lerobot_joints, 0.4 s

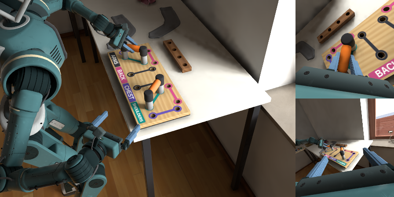R joints -36 29 65 122 129 -76 123, 285 -390 255, 71 70 -10, 69 -72 -5, 110. L joints 60 60 -77 127 -146 70 22, 475 207 105, 64 -7 -76, -61 -65 -46, 30. Torso joints 387. Base. Camera 211 -1061 983, 18 70 -69, 95 -30 -6
{"right_j1.pos": -36.1, "right_j2.pos": 29.3, "right_j3.pos": 64.7, "right_j4.pos": 122.3, "right_j5.pos": 128.7, "right_j6.pos": -76.5, "right_j7.pos": 122.9, "right_grip.pos": 100, "left_j1.pos": 60.4, "left_j2.pos": 59.8, "left_j3.pos": -77.5, "left_j4.pos": 127.0, "left_j5.pos": -146.1, "left_j6.pos": 69.6, "left_j7.pos": 22.2, "left_grip.pos": 27, "t1.pos": 387.2, "forward.pos": 0.0, "left.pos": 0.0, "turn_left.pos": 0.0}

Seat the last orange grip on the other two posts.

{"right_j1.pos": -36.1, "right_j2.pos": 29.3, "right_j3.pos": 64.7, "right_j4.pos": 122.3, "right_j5.pos": 128.7, "right_j6.pos": -76.5, "right_j7.pos": 122.9, "right_grip.pos": 100, "left_j1.pos": 60.4, "left_j2.pos": 59.5, "left_j3.pos": -77.6, "left_j4.pos": 126.7, "left_j5.pos": -145.8, "left_j6.pos": 69.8, "left_j7.pos": 22.0, "left_grip.pos": 49, "t1.pos": 387.2, "forward.pos": 0.2, "left.pos": 0.1, "turn_left.pos": 0.0}
